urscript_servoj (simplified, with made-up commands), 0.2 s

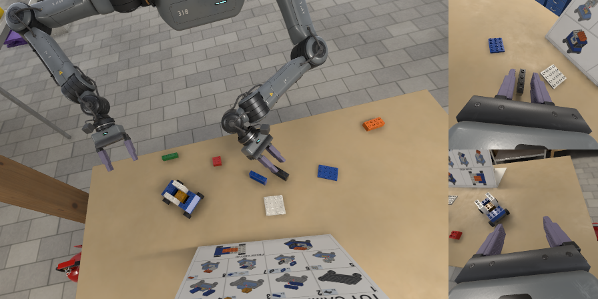R joints 96 94 -126 124 -7 -21 -96, 495 -393 140, 80 17 -57, 21 -98 0, 80. L joints 47 16 -66 86 -29 -103 -58, 601 123 77, 61 54 -58, 66 -75 0, 34. Torso joints 337. Camera 899 2 785, -49 -5 -87, 17 97 -15
right: servoj([1.6808, 1.6346, -2.1924, 2.1599, -0.1212, -0.3712, -1.6687])
right: rq_move(37)
left: servoj([0.8250, 0.2858, -1.1595, 1.4955, -0.5092, -1.7903, -1.0045])
left: rq_move(164)
set_torso([0.337])

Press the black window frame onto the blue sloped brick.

right: servoj([1.6814, 1.6352, -2.1923, 2.1598, -0.1221, -0.3709, -1.6686])
left: servoj([0.8475, 0.2960, -1.2144, 1.4367, -0.5042, -1.7172, -0.9678])
